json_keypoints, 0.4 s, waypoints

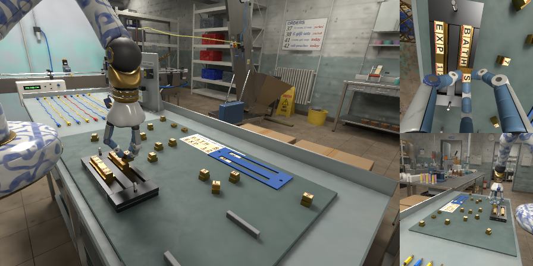R 374 -123 82, -1 10 -100, 93 -35 -4, 15, tips 0 -17 146, 15 9 146, -11 7 145. Base. Camera 178 -646 346, 61 71 -35, 77 -64 4
{"arm": {"points": [374.8, -135.4, 201.5, 357.7, -117.3, 82.8, 390.2, -129.7, 81.3], "thumb": [0.0, -16.6, 146.3], "index": [14.5, 8.8, 146.0], "middle": [-10.7, 6.6, 145.3]}, "base": [0.0, 0.0, 0.000]}

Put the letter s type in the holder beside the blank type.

{"arm": {"points": [365.3, -157.2, 201.9, 354.8, -140.6, 83.0, 373.7, -149.8, 81.9], "thumb": [0.0, -8.8, 142.1], "index": [5.5, -0.2, 140.0], "middle": [-3.7, 2.8, 141.0]}, "base": [-0.1, 0.0, 0.000]}
